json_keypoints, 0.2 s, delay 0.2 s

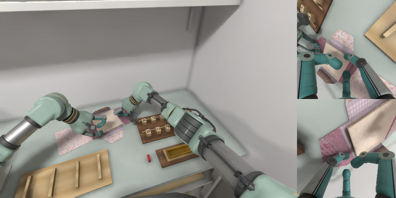R 687 84 13, 26 51 -82, 36 73 57, 10, tips 0 1 146, 17 10 109, -16 10 109. L 538 172 55, 22 -44 -87, -96 7 -27, 9, tips 0 0 147, 16 -10 108, -16 -10 108. Base. Camera 109 -7 565, 78 -8 -62, -10 -100 0
{"right": {"points": [656.1, 22.9, 110.8, 681.6, 73.5, 4.0, 692.4, 95.4, 21.1], "thumb": [0.0, 0.7, 145.9], "index": [16.6, 9.8, 108.8], "middle": [-16.2, 9.5, 108.6]}, "left": {"points": [511.8, 224.2, 160.1, 523.6, 172.9, 51.2, 551.7, 170.7, 59.2], "thumb": [0.0, 0.1, 147.1], "index": [16.2, -9.7, 108.0], "middle": [-16.4, -9.7, 107.9]}, "base": [0.0, 0.0, 0.000]}

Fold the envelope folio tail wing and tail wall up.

{"right": {"points": [655.5, 20.9, 97.4, 676.3, 62.8, -15.7, 694.1, 98.5, 11.1], "thumb": [0.0, -27.4, 155.9], "index": [16.7, 9.8, 108.7], "middle": [-16.3, 9.7, 109.1]}, "left": {"points": [483.5, 177.2, 132.4, 490.1, 112.4, 30.5, 518.6, 121.6, 30.9], "thumb": [0.0, 0.2, 147.2], "index": [16.3, -9.9, 108.4], "middle": [-16.8, -9.7, 108.4]}, "base": [0.1, 0.0, 0.000]}
